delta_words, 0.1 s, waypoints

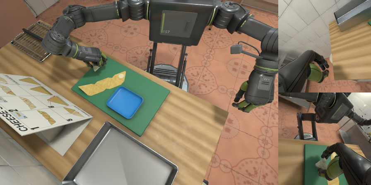R -230 569 449, 0 100 1, 93 0 36, 36, tips 16 17 124, 24 65 125, 7 71 125, -9 41 61, -21 40 56. L 340 502 206, 0 100 0, 19 0 98, 2, tips 15 -38 123, 24 -55 124, 6 -55 124, -10 -41 61, -22 -40 55. Base. Camera 632, -3 89 45, 100 4 0

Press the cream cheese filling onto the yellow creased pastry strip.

R right 2 up 15 near 37 cw 8 tipleft 1 close 15t500504500i500500500m500496499r500500500l501499501 L right 0 tipaway 0 open 1t500500500i500500501m500500500r500500500l500501501 B500500500
